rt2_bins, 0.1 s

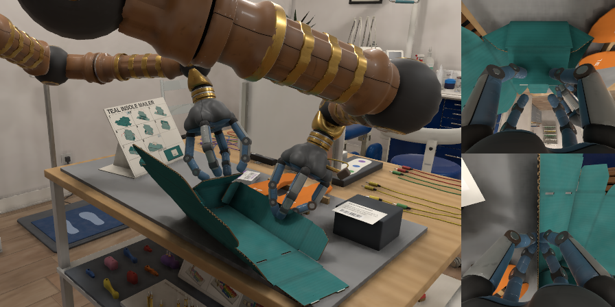R 631 -184 881, -50 17 -85, -36 86 38, 2, tips 0 -11 177, 11 1 178, 1 11 178, -11 0 177. L 578 -36 968, -15 -47 -87, 86 37 -35, 70, tips 0 44 178, 45 0 179, 0 -45 179, -45 0 179. Base. Camera -178 -658 1308, 75 59 -29, 63 -78 3

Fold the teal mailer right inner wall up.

0 128 128 128 128 128 128 255 128 128 128 128 128 128 128 128 128 128 128 128 128 128 128 128 128 128 164 128 128 128 128 128 128 128 128 128 128 128 128 128 128 128
